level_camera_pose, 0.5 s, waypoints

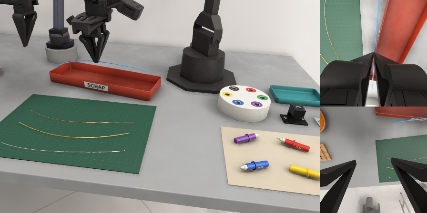R -324 178 565, -1 100 -3, 99 1 -17, 66. L -144 227 605, 1 100 1, 16 -1 99, 1. Camera 326, 2 51 86, 100 -4 0
R419545391499600497599501483066 L464557401501600501516499599001

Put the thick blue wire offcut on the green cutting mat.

R419545391499600498599501483066 L462569387502600501508499600000
